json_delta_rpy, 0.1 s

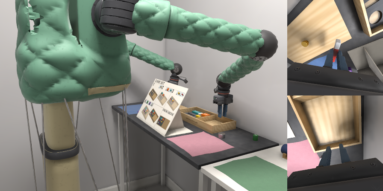R 805 24 95, 0 0 -100, 100 1 0, 26. L 752 505 118, -11 12 -99, -71 -71 0, 13. Base. Camera -245 -1088 537, 42 88 -21, 90 -44 -1

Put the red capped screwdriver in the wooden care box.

{"left": {"position": {"x": 6.6, "y": -22.4, "z": -2.2}, "rotation": {"roll": 0.5, "pitch": -0.1, "yaw": -5.4}, "grip": 0.00}}
